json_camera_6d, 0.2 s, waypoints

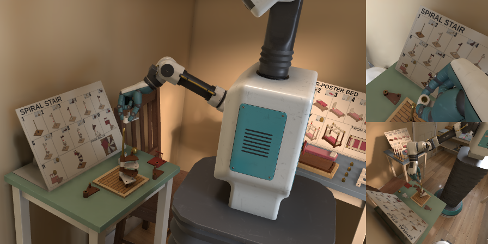R -197 -17 1450, -20 98 0, -96 -20 19, 5, tips 15 32 124, 16 60 126, 6 44 66, -10 41 59, -21 40 54. Base. Camera 872, 10 -90 -42
{"arm": {"position": [-0.197, -0.017, 1.450], "rotation": [-0.191, -0.037, -0.981, -0.960, -0.200, 0.194], "gripper": 0.005, "thumb": [0.015, 0.032, 0.124], "index": [0.016, 0.060, 0.126], "middle": [0.006, 0.044, 0.066], "ring": [-0.010, 0.041, 0.059], "little": [-0.021, 0.040, 0.054]}, "base": [0.000, 0.000, 0.000]}

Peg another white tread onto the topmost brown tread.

{"arm": {"position": [-0.201, -0.007, 1.442], "rotation": [-0.184, -0.037, -0.982, -0.962, -0.196, 0.188], "gripper": 0.000, "thumb": [0.016, 0.038, 0.122], "index": [0.017, 0.054, 0.124], "middle": [0.006, 0.044, 0.066], "ring": [-0.010, 0.041, 0.059], "little": [-0.020, 0.040, 0.055]}, "base": [0.000, 0.000, 0.000]}
